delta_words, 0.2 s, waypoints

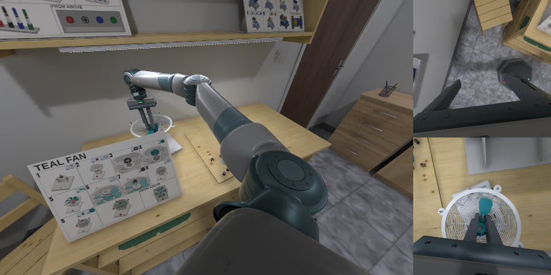R -314 457 633, 10 99 -14, -98 7 -18, 19. L -567 221 -341, 0 100 0, 56 0 83, 128. Base. Head -56 40. Camera 606, 0 64 76, 100 0 0

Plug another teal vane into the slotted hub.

R right 3 up 25 near 1 L right 0 B500500500
